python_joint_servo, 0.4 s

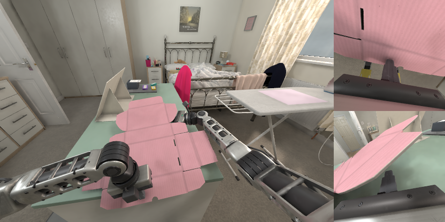R joints 49 17 -31 50 105 -56 -79, 646 -75 71, 40 88 -26, 91 -42 0, 0. L joints 54 32 -73 126 63 -94 89, 306 48 23, 1 -17 -98, 6 -98 17, 0. Torso joints 363. Base. Head -8 32. Camera 129 -13 458, 84 -12 -53, -14 -99 0
right.servo_j([0.847, 0.301, -0.542, 0.875, 1.834, -0.977, -1.376])
right.gripper.move(0.000)
left.servo_j([0.944, 0.560, -1.274, 2.194, 1.108, -1.639, 1.553])
left.gripper.move(0.000)
torso.move(0.363)
base.move(0.000, 0.000, 0.000)
head.move(-0.140, 0.560)

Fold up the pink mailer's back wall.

right.servo_j([0.845, 0.302, -0.541, 0.877, 1.833, -0.976, -1.376])
left.servo_j([0.942, 0.639, -1.219, 2.251, 1.023, -1.556, 1.542])
left.gripper.move(0.001)
